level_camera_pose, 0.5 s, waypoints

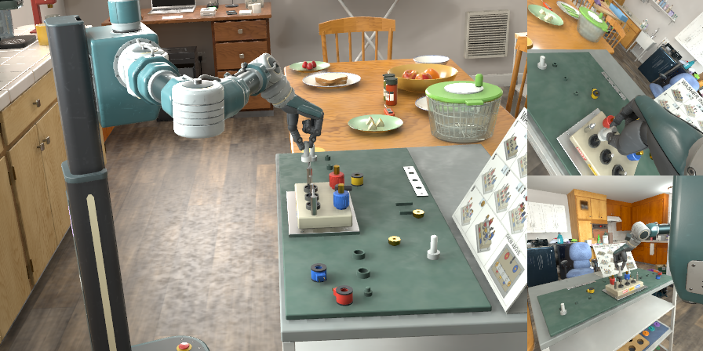R 73 577 1673, 3 100 2, 94 -3 35, 1, tips 15 35 124, 17 57 125, 6 44 63, -10 41 57, -21 41 52. Base. Camera 1548, -2 36 93, 100 5 0
R518644668503600502594497535001t500500500i500500500m500500500r500500500l500500500 B500500500

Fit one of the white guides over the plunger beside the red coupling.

R520651666503600502594497533000t502516494i502483493r500501499
